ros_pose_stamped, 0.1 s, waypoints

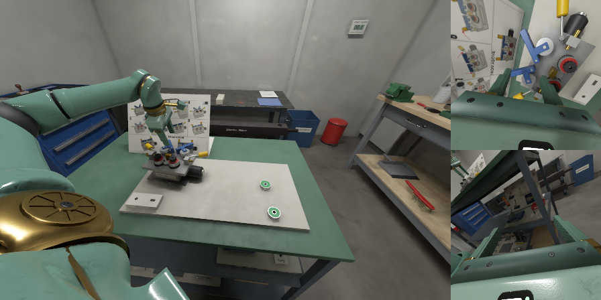R 305 -259 666, 60 79 -7, 76 -60 -26, 110. L 413 567 1011, 21 11 -97, -78 -57 -23, 60. Base. Head 40 36. Camera 160 56 1324, 62 52 -59, 64 -77 0
right_pose: {position: {x: 0.3048, y: -0.2588, z: 0.6663}, orientation: {x: -0.693, y: -0.235, z: -0.564, w: 0.381}}
right_gripper: {position: 0.1100}
left_pose: {position: {x: 0.4133, y: 0.5674, z: 1.0112}, orientation: {x: -0.884, y: 0.451, z: -0.067, w: 0.098}}
left_gripper: {position: 0.0597}
base: {forward: 0.0000, left: 0.0000, turn_left: 0.000}
head: {pan: 0.699, tilt: 0.629}

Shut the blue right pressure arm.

right_pose: {position: {x: 0.3046, y: -0.2582, z: 0.6670}, orientation: {x: -0.693, y: -0.235, z: -0.565, w: 0.381}}
left_pose: {position: {x: 0.4489, y: 0.5767, z: 1.0051}, orientation: {x: -0.968, y: 0.177, z: -0.138, w: 0.113}}
base: {forward: 0.0001, left: -0.0001, turn_left: 0.000}
head: {pan: 0.686, tilt: 0.634}
